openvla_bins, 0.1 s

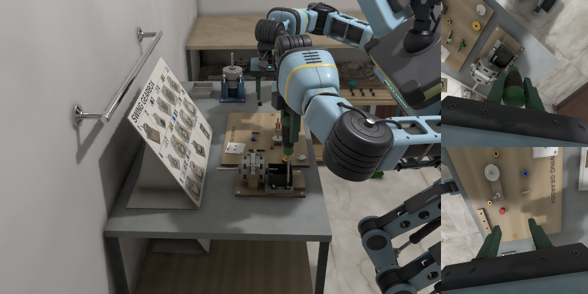R 154 -165 1436, 3 86 51, -100 -1 8, 52. L 170 -33 1091, 4 86 51, 36 46 -81, 33. Base. Camera 721, -3 -86 -51

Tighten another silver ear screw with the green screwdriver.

128 128 128 128 128 128 120 128 128 128 130 167 151 0 128 128 128
